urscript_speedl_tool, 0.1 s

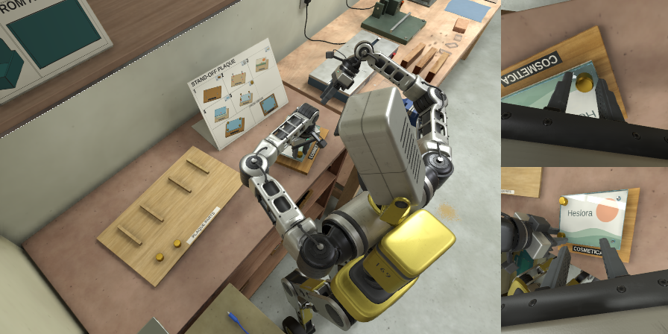R 275 821 909, -53 81 -24, 14 37 92, 43. L 189 969 764, 0 100 0, -90 0 -44, 35. Base. Camera 1030, 0 81 58, 100 0 0

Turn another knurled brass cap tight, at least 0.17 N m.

speedl(in_tool([0.000, 0.000, 0.000, 0.00, 0.00, 0.00]), a=5) # right
rq_move(155) # right
speedl(in_tool([0.000, 0.000, 0.000, 0.00, 0.00, -2.09]), a=5) # left
rq_move(175) # left
set_base([0.000, 0.000, 0.00])
